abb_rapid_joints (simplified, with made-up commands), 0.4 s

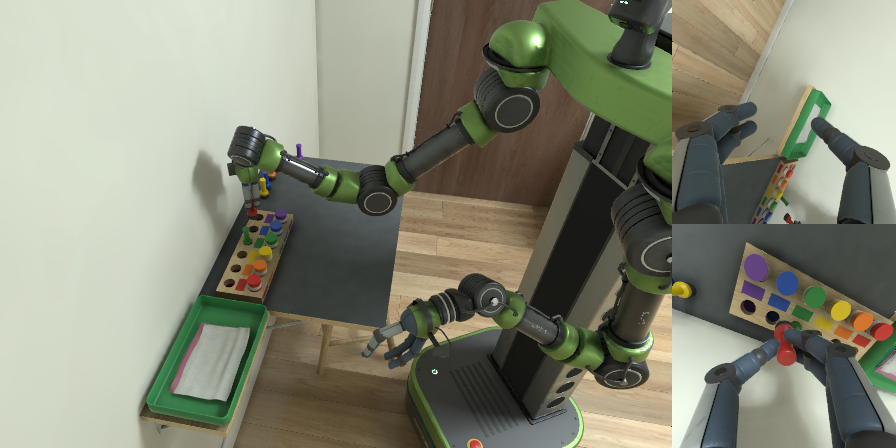R joints 16 41 80 -38 -104 -122, 649 -453 153, 1 2 -100, 0 100 2, 5, tips 0 -13 145, 12 8 146, -12 11 147. L joints -28 -17 139 -41 -46 -146, 500 110 162, 71 0 -71, 71 0 71, 60, tips 0 39 145, 12 -38 146, -12 -38 147. Torso joints 506. Base. Camera 764 595 1045, -24 -69 -69, -95 33 0
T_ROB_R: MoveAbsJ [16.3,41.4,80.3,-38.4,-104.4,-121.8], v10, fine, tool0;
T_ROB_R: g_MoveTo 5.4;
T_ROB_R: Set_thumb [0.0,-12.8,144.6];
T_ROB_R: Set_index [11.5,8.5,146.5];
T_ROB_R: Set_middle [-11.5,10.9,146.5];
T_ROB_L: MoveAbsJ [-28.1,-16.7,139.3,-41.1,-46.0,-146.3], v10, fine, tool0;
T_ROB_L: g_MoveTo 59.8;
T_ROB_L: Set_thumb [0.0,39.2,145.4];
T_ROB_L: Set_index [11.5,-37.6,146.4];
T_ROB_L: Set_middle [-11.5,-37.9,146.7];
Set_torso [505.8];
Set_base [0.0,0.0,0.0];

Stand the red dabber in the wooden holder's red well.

T_ROB_R: MoveAbsJ [9.1,44.2,75.0,-36.3,-100.9,-121.5], v200, fine, tool0;
T_ROB_R: g_MoveTo 0.0;
T_ROB_R: Set_thumb [0.0,-6.9,142.4];
T_ROB_R: Set_index [11.5,3.4,144.4];
T_ROB_R: Set_middle [-11.5,4.9,144.4];
T_ROB_L: g_MoveTo 59.9;
T_ROB_L: Set_thumb [0.0,39.4,145.4];
T_ROB_L: Set_index [11.5,-38.0,146.4];
T_ROB_L: Set_middle [-11.5,-38.2,146.7];
